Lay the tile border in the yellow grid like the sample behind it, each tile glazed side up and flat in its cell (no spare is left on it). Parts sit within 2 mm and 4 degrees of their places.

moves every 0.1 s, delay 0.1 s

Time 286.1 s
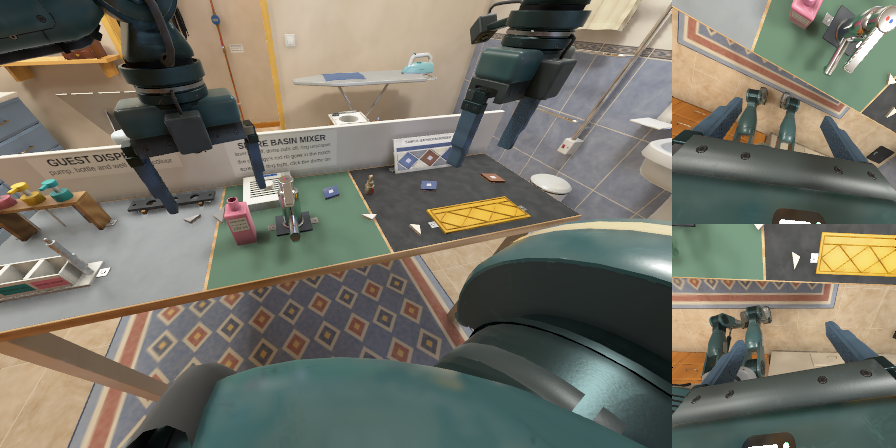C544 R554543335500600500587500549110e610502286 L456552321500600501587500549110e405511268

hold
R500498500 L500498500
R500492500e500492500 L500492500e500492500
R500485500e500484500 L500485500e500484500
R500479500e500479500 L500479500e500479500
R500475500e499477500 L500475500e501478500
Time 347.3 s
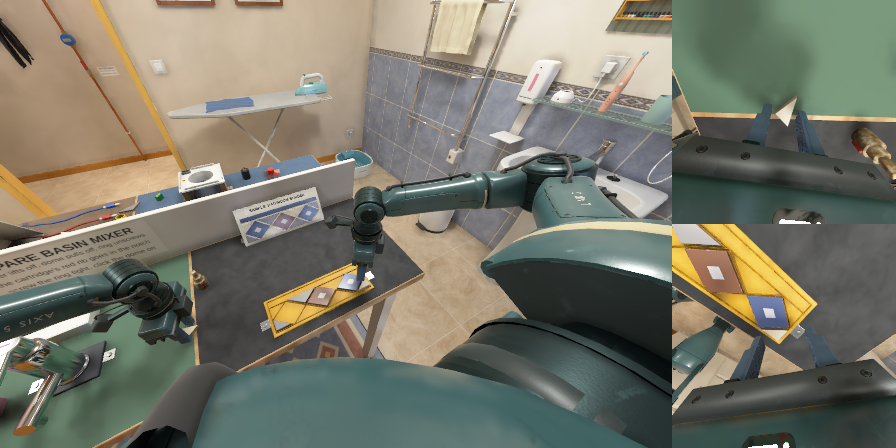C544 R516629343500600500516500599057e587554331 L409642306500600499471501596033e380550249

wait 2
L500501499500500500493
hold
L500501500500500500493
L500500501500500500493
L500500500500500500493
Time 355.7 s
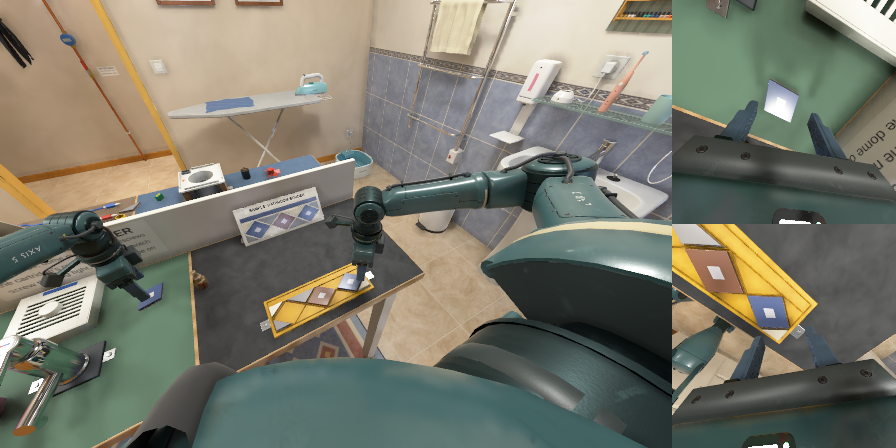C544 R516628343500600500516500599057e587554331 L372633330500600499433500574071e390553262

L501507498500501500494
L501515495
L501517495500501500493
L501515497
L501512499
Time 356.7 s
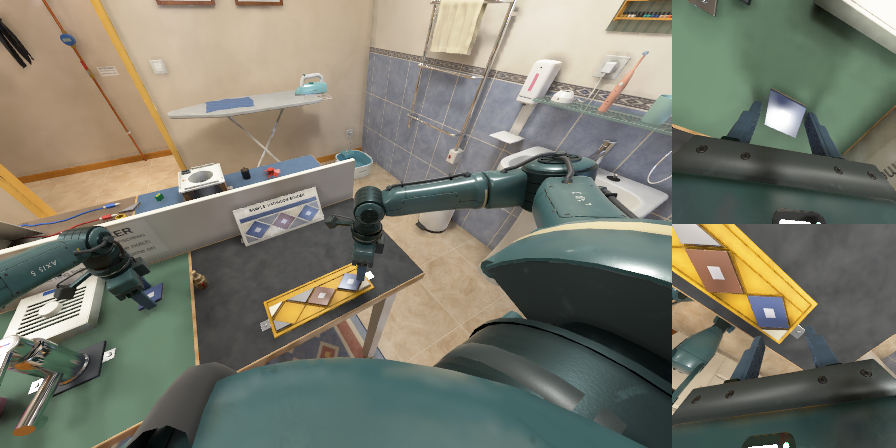C544 R516628343500600500516500599057e587554331 L372642328500600499434500575061e391558262

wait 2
L500501500
L500501500500500500493
hold
L500500500500500500493
hold
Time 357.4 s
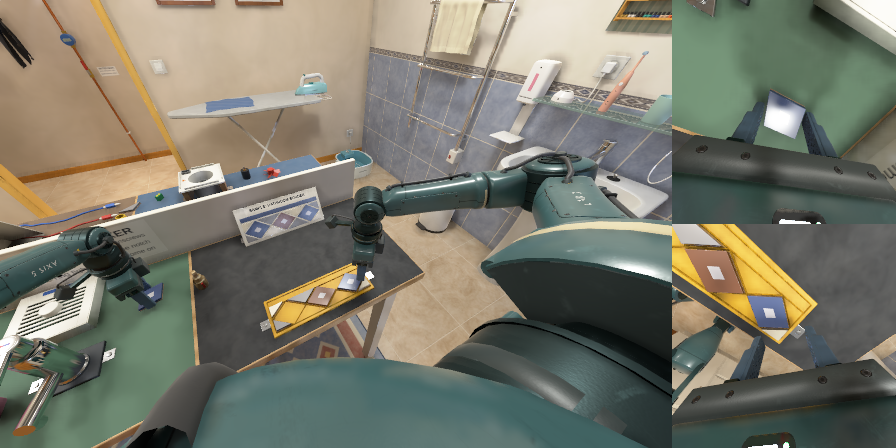C544 R516628343500600500516500599057e587554331 L372643328500600499434500575054e392558262

L500500500500500500493
hold
L500500500500500500493
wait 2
L505487498500502500500
L513475496500504500500e485474490
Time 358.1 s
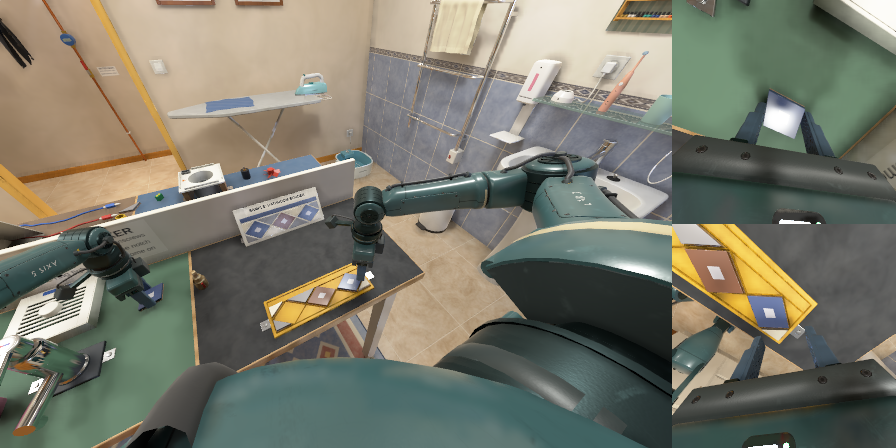C544 R516628343500600500516500599057e587554331 L372643328500600499434500575050e392558262

L527476490500508500500
L543485484500511500500
L550492481500513500500
L552496480499514499500
L553499481499514499500
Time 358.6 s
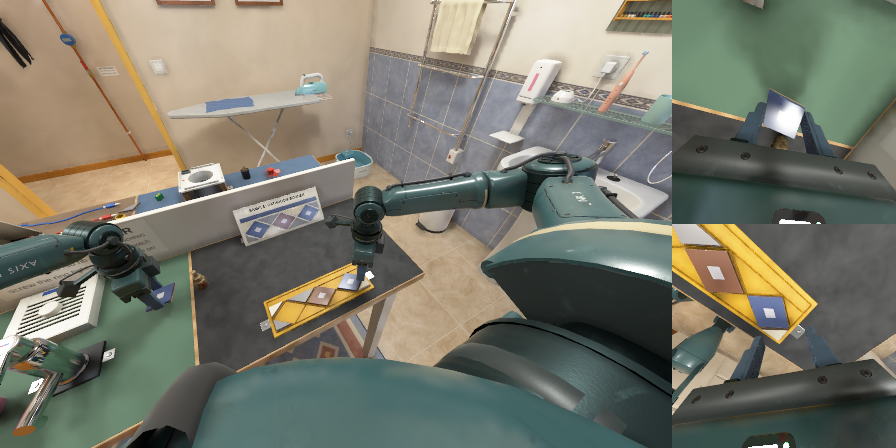C544 R516628343500600500516500599057e587554331 L389633322499600500447499585050e384545255

L553499483500514500500
L553500484500514500500
L553500487499514499500
L554500490499513499500
L555500494500513500500
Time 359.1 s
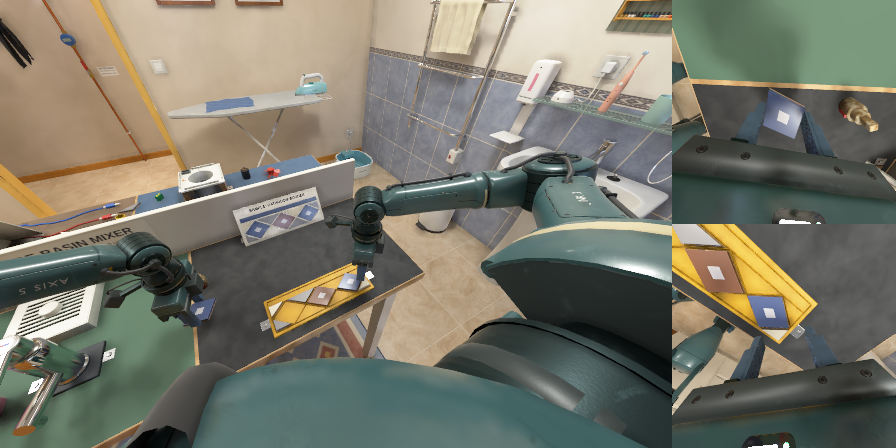C544 R516628343500600500516500599057e587554331 L419633313499600499472500596050e385542257

L555500498500514500500e524499526
L555500503500514499500e528501527
L553501508500513499500e531504527
Re501499500 L551502511500513499500
L545501512500512500500
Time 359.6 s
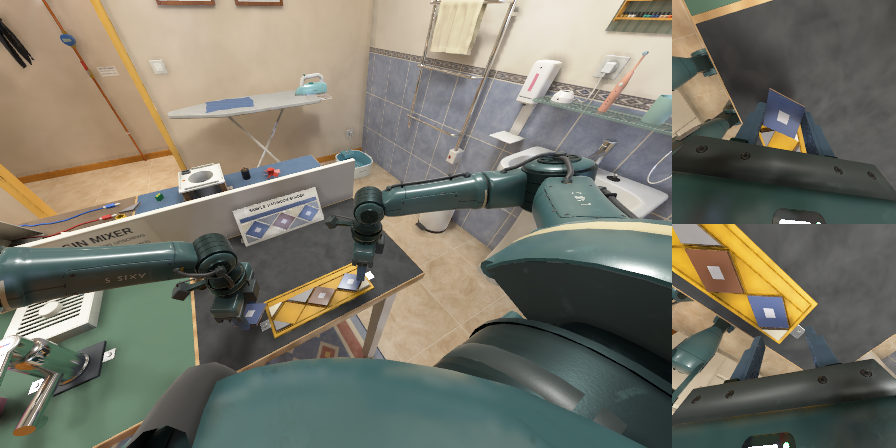C544 R516628343500600500516500599057e587554331 L449633314499600499497501600050e399543271

L538503510500510500500
L528507506500507499500
L518507505501505499500
L508505502
L502502501500501500500
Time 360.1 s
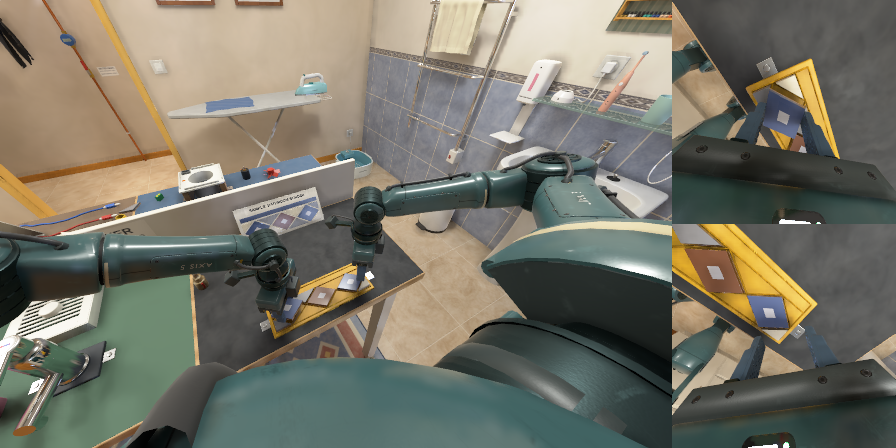C544 R516629343500600500516500599057e587554331 L467636319500600499515501599050e413547280

hold
hold
hold
L498502499
L497505499
L497506500
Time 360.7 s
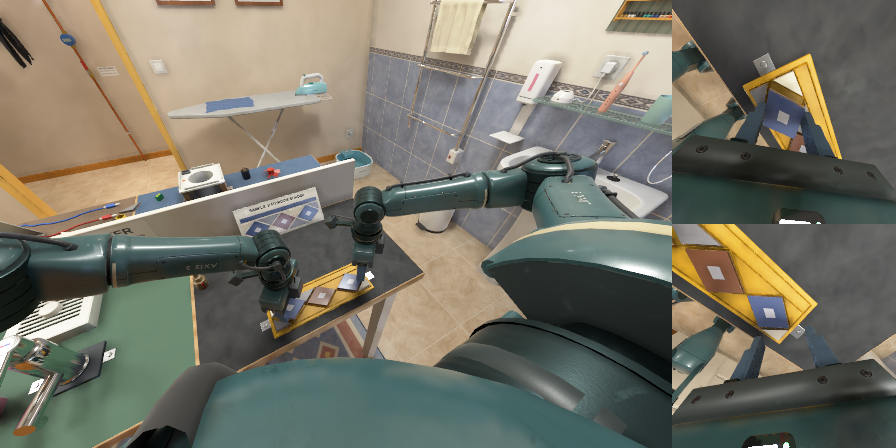C544 R516629343500600500516500599057e587554331 L468637319500600499515501599050e414548280

L498505500
L499504500
L500504500
hold
L500500500500500500510
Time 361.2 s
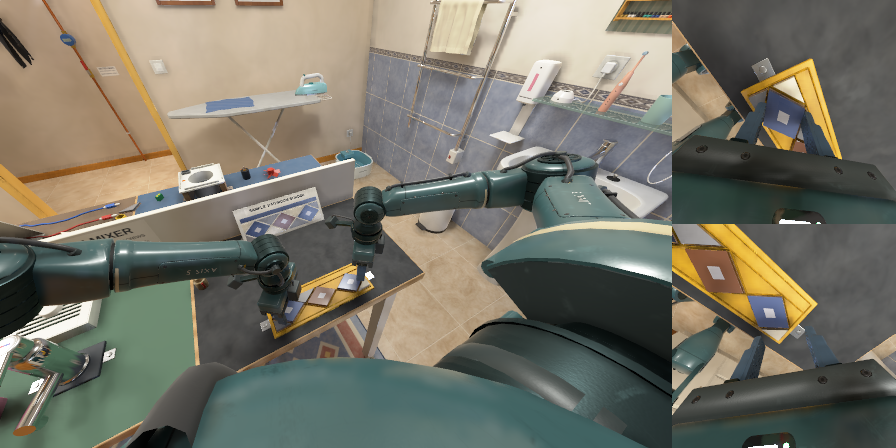C544 R516629343500600500516500599057e587554331 L467640319500600499515501599050e414550280

L500500500500500500507
hold
hold
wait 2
R500487500 L500486500
R500473500 L500472500
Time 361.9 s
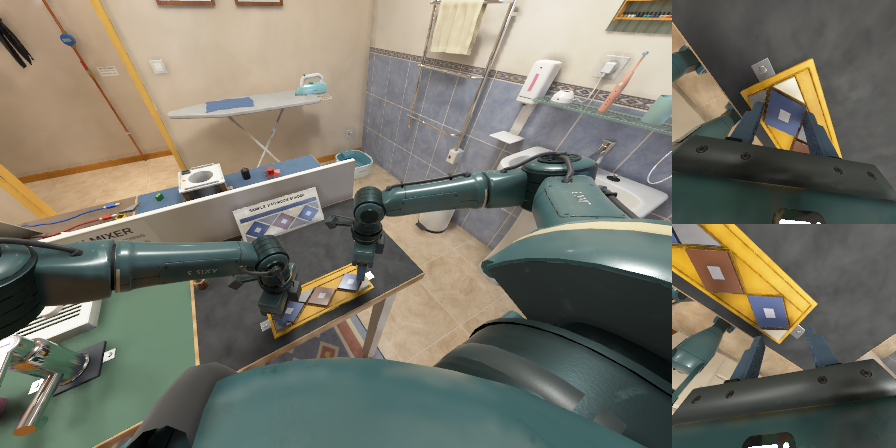C544 R516628343501600500516500599057e587554331 L467639318500600499515501599057e414550280

R500462500 L498461499
R500456500 L497454498
R500453501 L494451498
R501453501 L492451496
R502455501e502483500 L488453494
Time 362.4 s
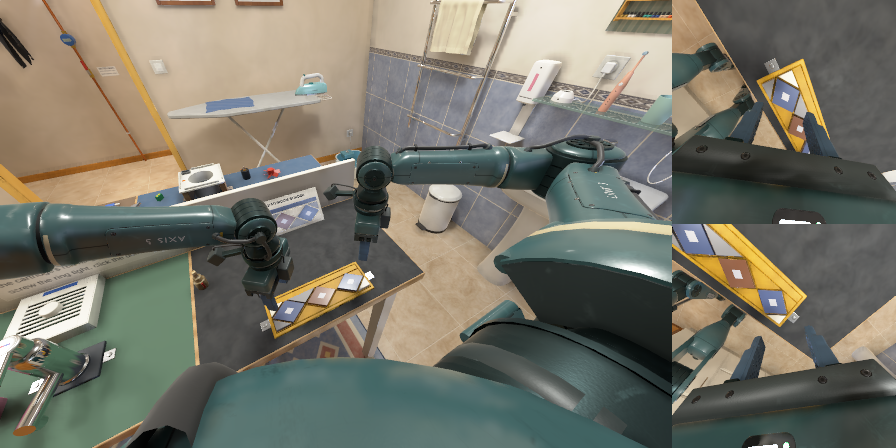C544 R516605343500600500516500599057e590548330 L465615318500600500515500599057e409537278

R503458502 L483455491
R505466504 L478458488
R507476504 L473463485
R505487503 L467470482
L462478479e472486467
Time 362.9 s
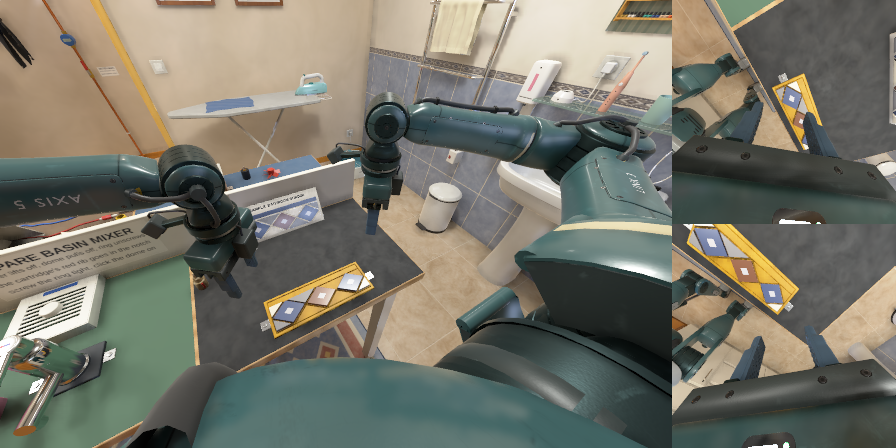C544 R519586345500600500516500599057e591541329 L454592311500600500515500599057e397523267

L459487477
L457494476
R500500500500501500500 L456498476499500501500
R500500500 L457500476
L459500476
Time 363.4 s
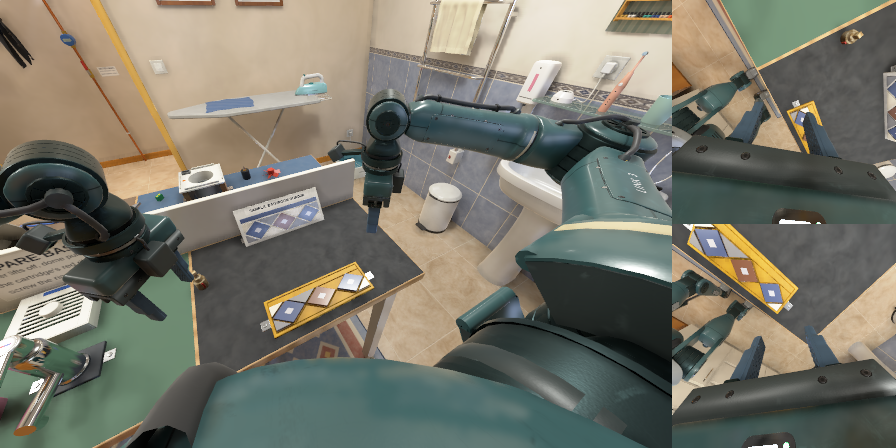C544 R519586345500600500516500599057e591541329 L433587299500600500515500599057e381521246

L461500478e483504459
L466500481
L473500485
L485500492
hold
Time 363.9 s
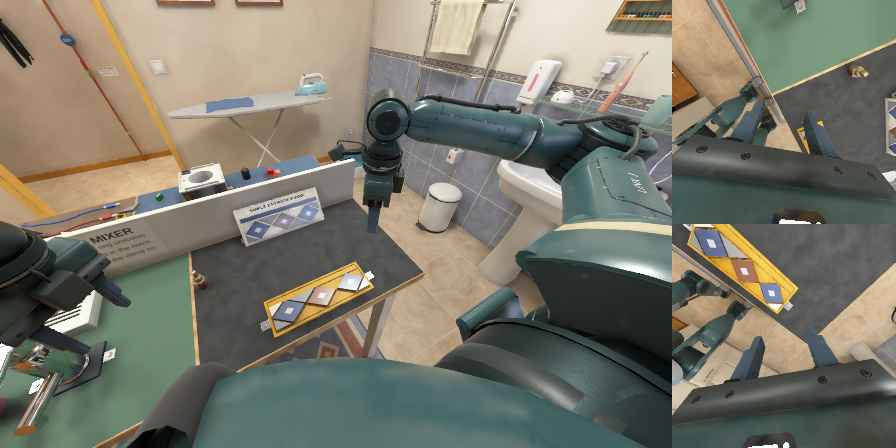C544 R519586345500600500517500599057e592541329 L412587287500600499515501599057e373524226

L500500500
hold
hold
B500498497
B501494492
B501490487
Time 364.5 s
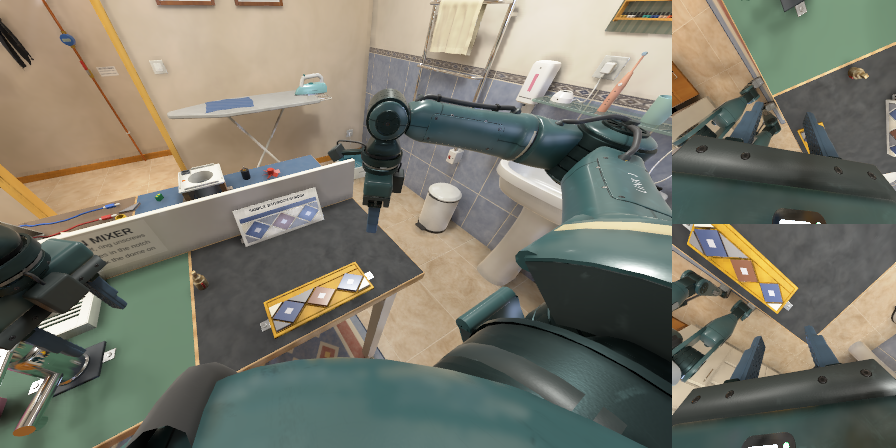C544 R519586345500600500517500599057e592541329 L412587287500600499515501599057e373524225

B502487481
B502483476
B503479471
B503476467
B503474463
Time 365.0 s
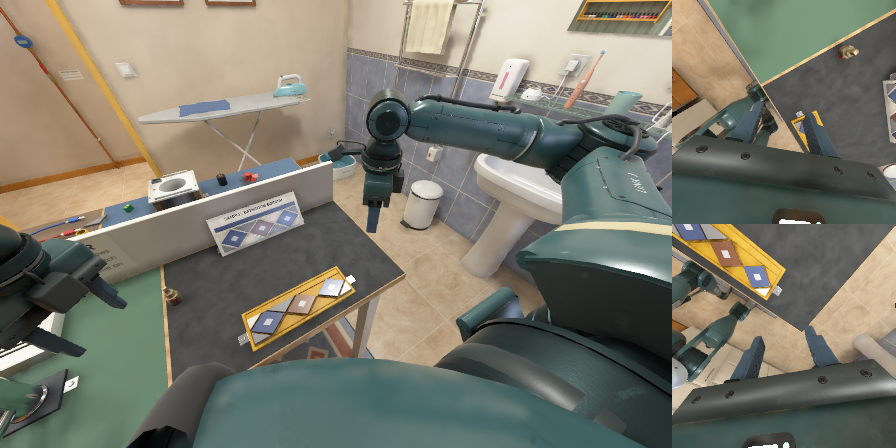C544 R519586345500600500517500599057e592541329 L412587287500600499515501599057e373524225

B503471459
B503469456
B504467453
B504465450
B504463448
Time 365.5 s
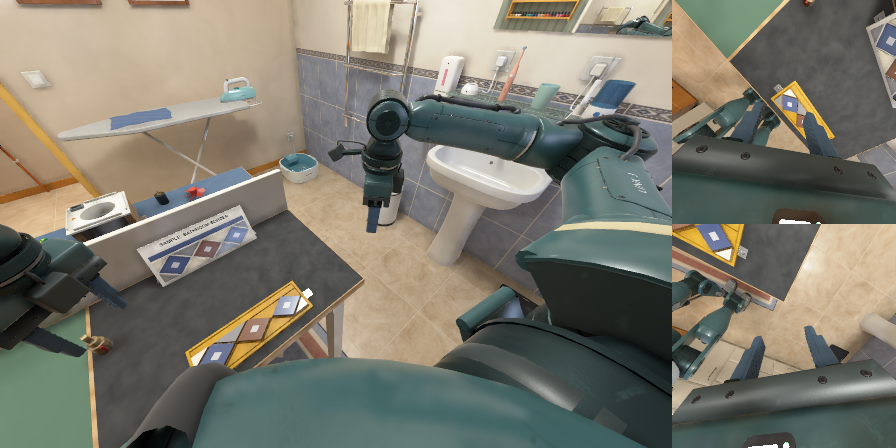C544 R519586345500600500517500599057e592541329 L412587287500600499515501599057e373524225

B504462447
B504462447
B503463447
L500500500501500500500 B503463448
B504464449
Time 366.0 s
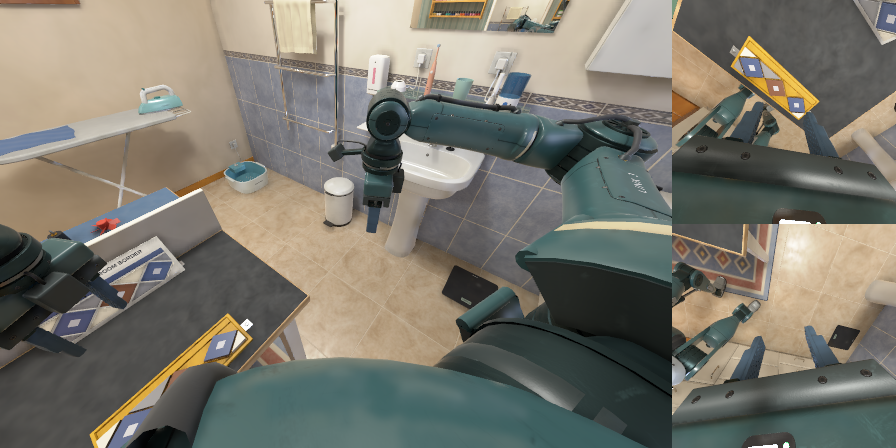C544 R519586345500600500517500599057e595541328 L412587287500600499515501599057e374524228

B504465450
B504466452
B504468455
B503470458
B503473462
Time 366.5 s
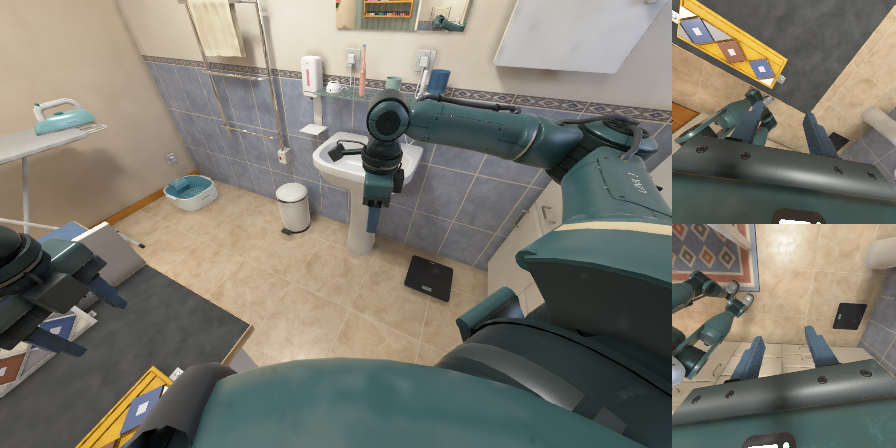C544 R519586345500600500517500599057e591541329 L412587287500600499515501599057e372524224

B503476466
B503479470
B502483475
B502486480
B501490485
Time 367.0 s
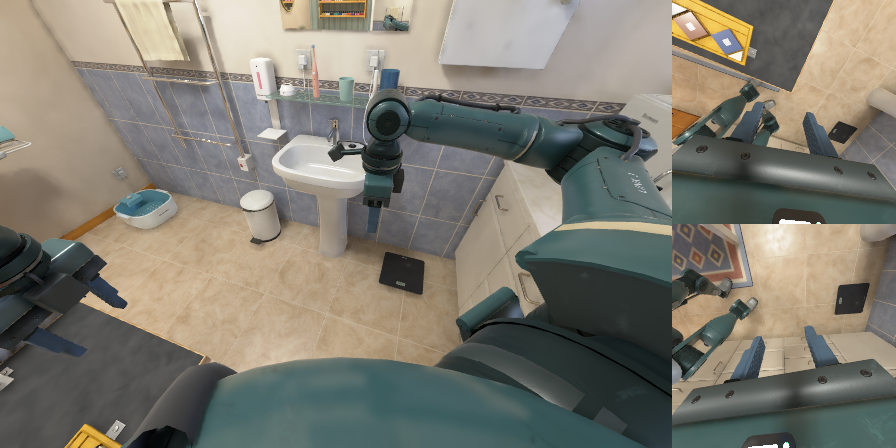C544 R519586345500600500517500599057e591541329 L412587287500600499515501599057e372524224

B501493491
hold
B501499501
B503498504
B505495508
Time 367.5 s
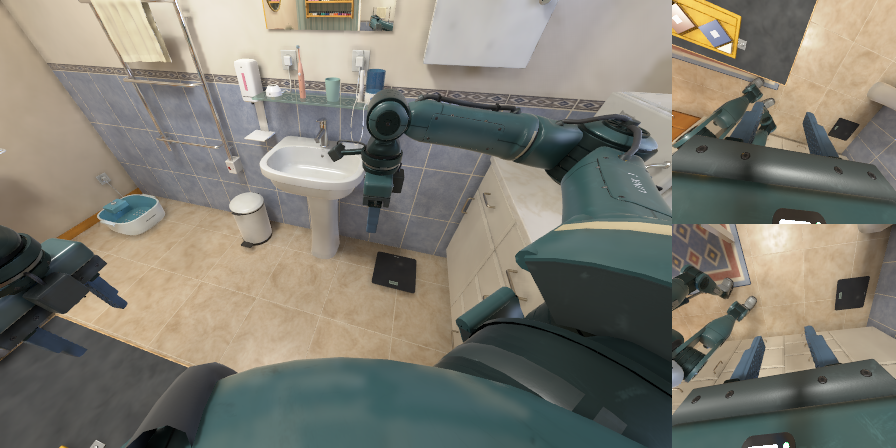C544 R519586345500600500517500599057e591541329 L412587287500600500515500599057e372524224

B508492512
B510490515
B513489518
B515487522
B517485525
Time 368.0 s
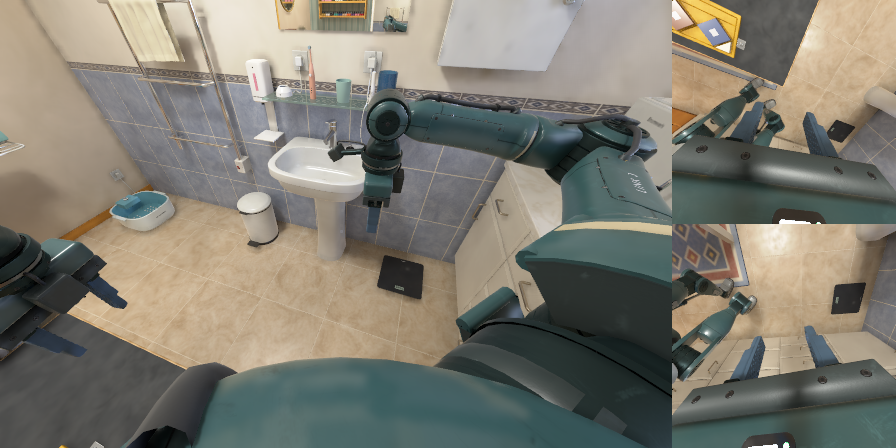C544 R519586345500600500517500599057e591541329 L412587287500600500515500599057e372524224

B519483528
B521481531
B524480534
B526478537
B527476540
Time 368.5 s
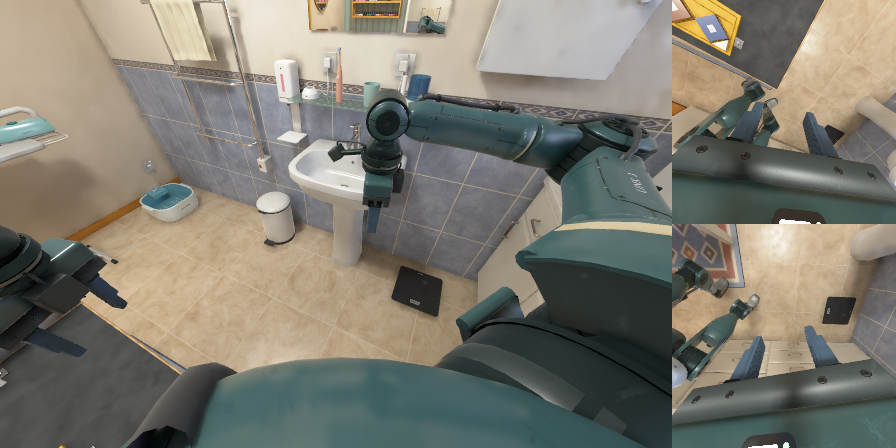C544 R519586345500600500517500599057e591541329 L412587287500600500515500599057e372524224

B529475543
B531474545
B533472547
B535471550
B536470552
